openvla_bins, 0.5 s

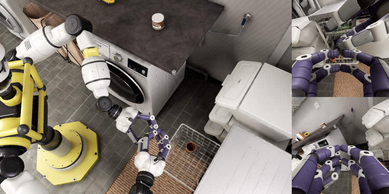R 62 207 1258, 25 -70 67, 86 48 17, 0, tips 29 -12 234, 29 11 234, -29 15 235, -29 -16 235. L 41 224 1345, 82 54 20, -51 84 -19, 7, tips 29 17 211, 29 -15 211, -29 -11 209, -29 11 210. Camera 1644, -8 -47 -88

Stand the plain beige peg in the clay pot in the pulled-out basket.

128 128 128 128 128 128 0 128 128 128 128 128 128 128 128 128 128 128 128 128 128 128 128 128 128 24 128 137 130 128 118 130 128 119 129 128 138 129
